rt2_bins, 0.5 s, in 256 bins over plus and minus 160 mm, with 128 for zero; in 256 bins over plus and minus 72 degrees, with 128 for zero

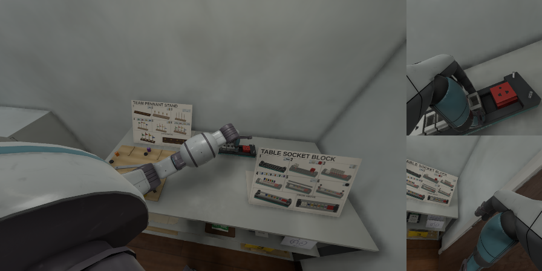R 151 -499 588, 0 0 -100, 100 0 0, 119, tips 21 -14 152, 30 130 154, 6 130 154. L 738 201 55, 11 -22 -97, -89 -45 0, 24, tips 21 -26 153, 23 -86 154, 9 -55 79. Base. Head 34 44. Camera 124 46 731, 59 40 -70, 56 -83 0

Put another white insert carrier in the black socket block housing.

0 128 128 128 128 128 128 0 128 128 128 128 128 128 128 128 128 128 128 124 128 128 129 236 128 133 129 128 123 130 128 128 128 128 128 128 128 128
